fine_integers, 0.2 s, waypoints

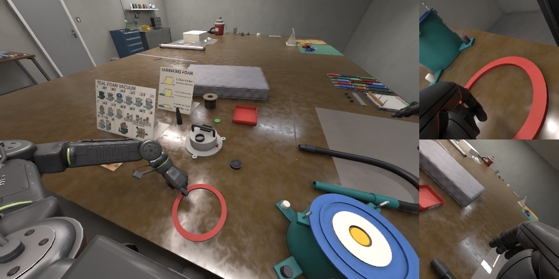R 546 -345 353, 25 6 -97, 94 20 26, 81, tips 13 -10 103, 18 89 104, 3 90 105, -11 90 102, -24 88 86. L 333 227 53, 0 0 -100, 18 98 0, 21, tips 13 -16 90, 14 -63 91, 5 -37 62, -9 -34 55, -18 -33 50. Base. Head 20 43. Camera 131 28 569, 69 25 -68, 34 -94 0
54628,-34524,35305,18650,23020,3042,8060,1256,-1033,10330,1774,8902,10426,332,8952,10525,-1054,8995,10216,-2367,8787,8574,33277,22712,5266,-2767,-31260,-2,2145,1343,-1584,9046,1367,-6289,9098,538,-3690,6228,-853,-3419,5485,-1800,-3282,5000,0,0,0,3438,7504

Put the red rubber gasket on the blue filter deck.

54621,-34530,35308,18653,23022,3048,8060,1253,-1026,10332,1776,8898,10428,330,8947,10526,-1056,8989,10218,-2367,8783,8577,33491,22636,2725,-2766,-31263,2,2164,1321,-1568,9020,1367,-6303,9102,543,-3656,6263,-856,-3420,5500,-1731,-3289,4946,-12,8,4,3428,7504
